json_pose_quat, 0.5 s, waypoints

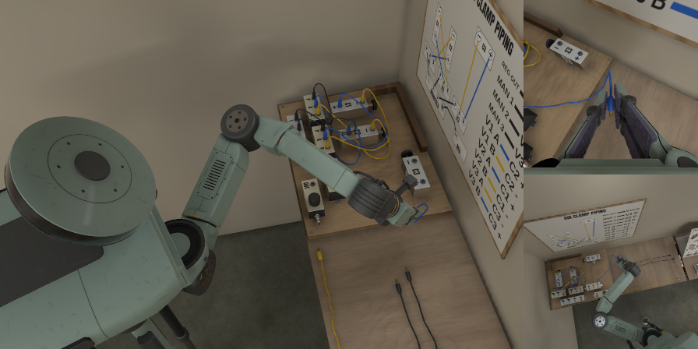R 776 -112 165, 58 7 -81, 15 -99 3, 11. Base. Camera 244 -646 1326, 19 58 -80, 88 -45 -12
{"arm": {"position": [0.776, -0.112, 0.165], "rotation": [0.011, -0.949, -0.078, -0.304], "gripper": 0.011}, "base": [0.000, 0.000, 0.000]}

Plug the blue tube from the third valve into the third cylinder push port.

{"arm": {"position": [0.911, -0.011, 0.149], "rotation": [-0.096, -0.864, 0.127, -0.478], "gripper": 0.000}}
